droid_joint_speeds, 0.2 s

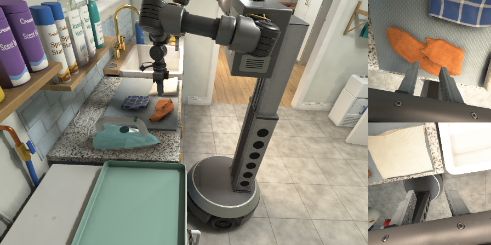R joints 118 58 -122 129 -66 11 -24, 406 -335 227, 0 17 -98, 5 -98 -17, 50. L joints 99 0 -119 99 -66 8 4, 455 59 119, -5 12 -99, -6 -99 -12, 36. Torso joints 849. Base. Camera 300 1041 681, 2 -80 -61, -100 -6 5

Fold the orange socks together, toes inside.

[0.00, 0.04, -0.01, 0.00, 0.00, -0.01, -0.04, 0.54, 0.25, 0.73, -0.15, 0.54, 0.32, -0.24, -0.65, 0.68, 0.004, 0.000, 0.000, 0.00]
